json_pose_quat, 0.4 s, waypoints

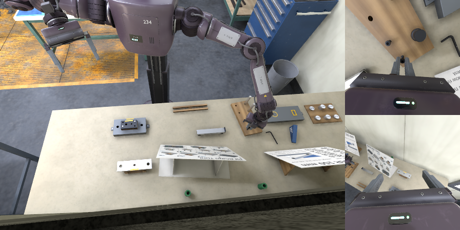R 451 -125 1477, 57 49 -66, 69 -72 6, 110. L 296 685 909, 0 0 -100, 34 94 0, 12. Base. Camera 836 254 1922, -47 -6 -88, -16 99 2
{"right": {"position": [0.451, -0.125, 1.477], "rotation": [0.127, -0.839, -0.352, -0.395], "gripper": 0.110}, "left": {"position": [0.296, 0.685, 0.909], "rotation": [0.001, -0.175, -0.985, -0.002], "gripper": 0.012}, "base": [0.000, 0.000, 0.000]}

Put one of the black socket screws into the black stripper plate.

{"right": {"position": [0.450, -0.126, 1.477], "rotation": [0.127, -0.839, -0.352, -0.396]}, "left": {"position": [0.299, 0.668, 0.944], "rotation": [0.001, -0.178, -0.984, 0.002], "gripper": 0.000}}
